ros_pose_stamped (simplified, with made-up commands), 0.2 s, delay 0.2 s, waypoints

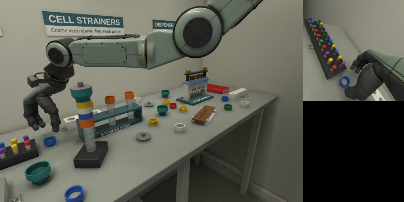R 379 689 72, 0 -1 -100, 55 84 0, 55, tips 19 19 148, 30 93 150, 8 93 150, -14 49 80. Base. Camera -181 452 320, 92 -20 -33, -22 -98 -3
pose: {position: {x: 0.3793, y: 0.6892, z: 0.0715}, orientation: {x: 0.287, y: 0.958, z: -0.003, w: 0.003}}
gripper: {position: 0.0548}
thumb: {thumb_x: 0.0193, thumb_y: 0.0192, thumb_z: 0.1482}
index: {index_x: 0.0305, index_y: 0.0934, index_z: 0.1495}
middle: {middle_x: 0.0078, middle_y: 0.0928, middle_z: 0.1496}
ring: {ring_x: -0.0136, ring_y: 0.0488, ring_z: 0.0796}
base: {forward: 0.0000, left: 0.0000, turn_left: 0.000}

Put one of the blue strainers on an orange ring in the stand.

pose: {position: {x: 0.3790, y: 0.6916, z: 0.0520}, orientation: {x: 0.245, y: 0.970, z: 0.001, w: 0.000}}
gripper: {position: 0.0545}
thumb: {thumb_x: 0.0199, thumb_y: 0.0181, thumb_z: 0.1479}
index: {index_x: 0.0304, index_y: 0.0941, index_z: 0.1495}
middle: {middle_x: 0.0079, middle_y: 0.0934, middle_z: 0.1496}
ring: {ring_x: -0.0136, ring_y: 0.0488, ring_z: 0.0797}
